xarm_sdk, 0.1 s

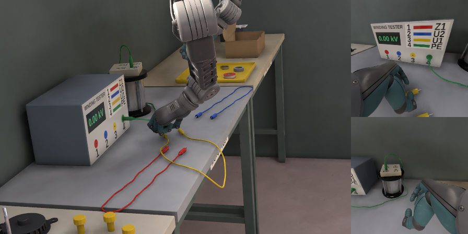R 131 -203 942, 14 46 -88, 95 -30 -1, 12, tips 17 28 106, 17 66 108, 7 43 74, -10 40 66. L 142 152 803, 30 -41 -86, -82 -57 -1, 11, tips 17 -28 106, 17 -66 108, 6 -43 75, -10 -40 66. Base. Camera -438 1814 1422, 29 -90 -31, -96 -28 -9
right.set_servo_cartesian([130.8, -202.6, 942.0, -179.6, -28.5, 72.3])
right.set_gripper_position(104)
right.move_thumb(17.3, 28.0, 106.3)
right.move_index(17.4, 66.3, 107.8)
right.move_middle(6.6, 43.3, 73.8)
right.move_ring(-9.9, 40.4, 66.0)
left.set_servo_cartesian([141.8, 152.0, 802.9, -179.2, -30.7, -55.3])
left.set_gripper_position(101)
left.move_thumb(17.3, -28.1, 106.4)
left.move_index(17.4, -65.7, 107.8)
left.move_middle(6.1, -43.2, 74.7)
left.move_ring(-9.8, -40.2, 65.7)
base.move(0.0, 0.0, 0.0)

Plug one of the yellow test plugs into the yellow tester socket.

right.set_servo_cartesian([130.2, -201.7, 941.9, -179.6, -28.6, 72.3])
right.move_thumb(17.0, 27.3, 106.0)
right.move_index(17.4, 66.1, 107.8)
right.move_middle(6.5, 43.7, 73.1)
right.move_ring(-9.9, 40.4, 66.3)
left.set_servo_cartesian([144.6, 149.2, 784.8, -179.3, -30.5, -55.6])
left.move_thumb(17.1, -27.5, 105.6)
left.move_index(17.5, -65.3, 108.1)
left.move_middle(6.0, -43.2, 74.7)
left.move_ring(-9.3, -40.2, 65.9)
base.move(0.1, 0.1, 0.0)
